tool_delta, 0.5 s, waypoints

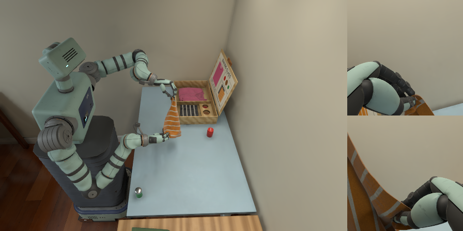R -22 820 696, 56 43 70, 82 -26 -50, 0, tips 13 35 105, 19 42 105, 4 39 106. L 4 629 783, 44 74 -50, -90 37 -24, 0, tips 13 -36 103, 18 -48 105, 3 -46 104. Base. Camera 1042, 1 70 72, 100 -2 0

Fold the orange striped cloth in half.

R494518463511488481500t502519492i498487494m500494496 L487516508495496513500t502489496i499509496m500501499
